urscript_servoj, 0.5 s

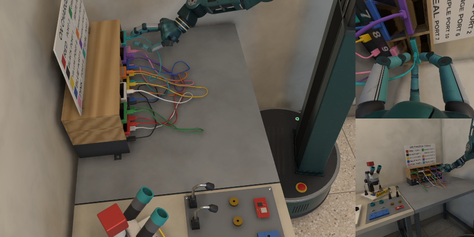R joints 13 9 59 65 -51 -37, 602 21 152, 98 20 -10, 21 -67 72, 23, tips 0 -20 152, 17 10 152, -17 10 153. Torso joints 810. Base. Camera 245 1081 1058, 13 -61 -78, -99 -14 -6
servoj([0.2237, 0.1591, 1.0363, 1.1345, -0.8819, -0.6532])
rq_move(215)
set_thumb([0.000, -0.020, 0.152])
set_index([0.017, 0.010, 0.152])
set_middle([-0.017, 0.010, 0.153])
set_torso([0.810])
set_base([0.000, 0.000, 0.0000])

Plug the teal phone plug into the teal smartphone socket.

servoj([0.2695, 0.0431, 1.2401, 1.0753, -0.9597, -0.5797])
rq_move(217)
set_thumb([0.000, -0.019, 0.152])
set_index([0.017, 0.009, 0.153])
set_middle([-0.017, 0.010, 0.152])
set_base([0.000, 0.000, -0.0002])
